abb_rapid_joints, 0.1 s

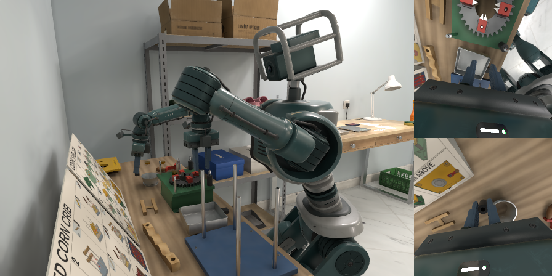R joints 103 19 -112 61 -76 71 26, 626 -134 90, 18 4 -98, 24 -97 1, 19. L joints 121 21 -103 116 -64 77 29, 332 31 163, 1 0 -100, -86 -50 -1, 30. Torso joints 305. Base. Camera 230 886 455, 9 -97 -22, -100 -9 -2
T_ROB_R: MoveAbsJ [102.5,18.7,-112.0,61.1,-75.9,71.2,26.0], vmax, fine, tool0;
T_ROB_R: g_MoveTo 18.7;
T_ROB_L: MoveAbsJ [121.4,21.5,-103.2,116.4,-64.1,77.1,28.8], vmax, fine, tool0;
T_ROB_L: g_MoveTo 29.8;
Set_torso [304.5];
Set_base [0.0,0.0,0.0];

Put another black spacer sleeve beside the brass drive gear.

T_ROB_R: MoveAbsJ [109.1,23.9,-112.2,73.9,-74.9,73.4,32.7], vmax, fine, tool0;
T_ROB_R: g_MoveTo 0.0;
T_ROB_L: MoveAbsJ [121.4,21.5,-103.3,116.4,-64.2,77.1,28.8], vmax, fine, tool0;
Set_base [0.0,0.1,0.0];
